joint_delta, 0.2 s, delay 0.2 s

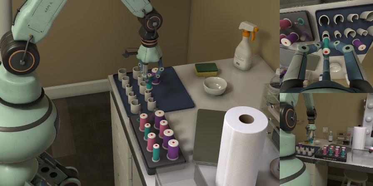R joints -7 22 113 -2 36 -48, 427 54 152, 0 0 -100, 55 83 0, 15, tips 0 -16 146, 13 7 146, -13 8 147. Torso joints 271. Base. Camera 88 -1325 1101, 17 79 -58, 98 -22 0

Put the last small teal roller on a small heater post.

R621449604523449362485t500511495i486493493m513492492 B500500500
